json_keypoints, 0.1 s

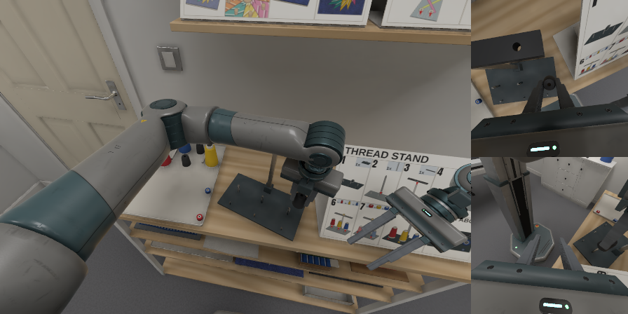R 332 -270 146, -35 69 -64, 89 45 0, 49. L 478 -151 126, 19 -8 -98, -40 -92 0, 31. Base. Head 6 45. Camera 136 5 627, 70 8 -71, 10 -99 0
{"right": {"points": [373.4, -352.3, 222.5, 300.9, -285.5, 146.0, 362.2, -254.4, 145.9]}, "left": {"points": [455.4, -140.6, 243.9, 467.6, -173.9, 126.5, 487.8, -127.5, 126.4]}, "base": [0.0, 0.0, 0.000], "head": [0.104, 0.786]}

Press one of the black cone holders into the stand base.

{"left": {"points": [459.2, -129.5, 224.8, 478.4, -148.5, 107.4, 486.4, -130.2, 107.5]}, "base": [-0.1, 0.0, 0.000]}
